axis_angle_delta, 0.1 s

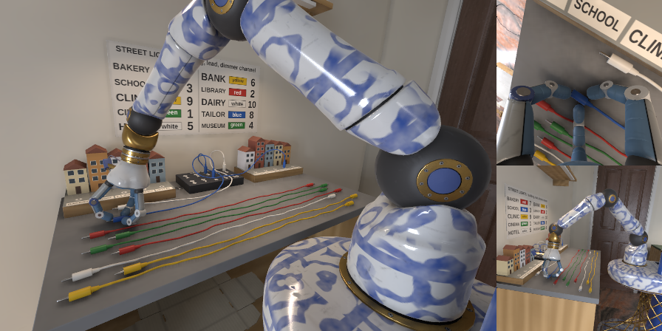R 536 313 3, 1 29 -96, -1 -96 -29, 27, tips 0 -22 133, 19 10 132, -19 10 132. Base. Camera -44 341 279, 80 -55 -25, -56 -83 4

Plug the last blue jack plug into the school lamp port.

position: 0.0 0.1 -0.1; rotation: 0.91 0.39 -0.11 0.1; gripper: 2.1; thumb: 0.0 0.5 0.0; index: -0.4 -0.2 0.1; middle: 0.3 -0.1 0.1
base: 0.0 0.0 0.0
